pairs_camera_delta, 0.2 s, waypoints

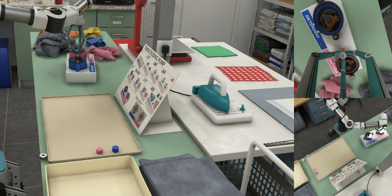R -399 -275 2118, -7 91 40, -75 -31 58, 20, tips 0 -16 199, 13 8 199, -14 10 199. Base. Camera 752, 7 -91 -40

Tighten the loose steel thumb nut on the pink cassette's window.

position x=+0 y=+0 z=+0 rotation rx=-0.9 ry=+13.7 rz=+6.2 grip=-15 thumb thumb_x=+0 thumb_y=+23 thumb_z=-9 index index_x=-27 index_y=-16 index_z=-12 middle middle_x=+27 middle_y=-20 middle_z=-13 | base forward=+0 left=-1 turn_left=+0.0
